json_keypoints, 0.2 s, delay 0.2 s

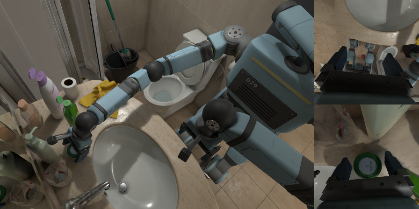R 899 -300 972, 49 4 -87, 9 -100 0, 87. L 580 -8 1232, 0 0 -100, 0 -100 0, 94. Camera 869 43 1755, -43 -36 -83, -79 60 15
{"right": {"points": [839.5, -304.8, 1076.1, 894.2, -246.6, 971.9, 903.6, -352.9, 972.1]}, "left": {"points": [580.3, -7.8, 1351.7, 580.4, -64.8, 1231.7, 580.4, 49.2, 1231.7]}}

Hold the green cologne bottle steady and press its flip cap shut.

{"right": {"points": [829.0, -302.9, 1098.6, 888.2, -246.1, 996.1, 893.8, -352.6, 995.8]}, "left": {"points": [580.0, -7.7, 1352.0, 580.2, -64.8, 1232.0, 580.2, 49.2, 1232.0]}}
